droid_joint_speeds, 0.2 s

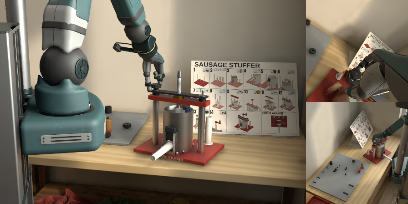R joints -48 9 135 -6 0, 354 355 1080, 5 7 -100, 66 74 9, 32, tips 15 16 124, 14 82 125, 6 43 74. Torso joints 730. Base. Camera 63 -1047 1391, 19 95 -25, 98 -20 1

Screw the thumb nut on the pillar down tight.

[0.02, 0.07, -0.10, 0.03, 0.00, 0.68, 0.000, 0.000, 0.000, 0.002, -0.005, 0.000, 0.000, 0.000, 0.000, 0.000, 0.000, 0.000, 0.00]
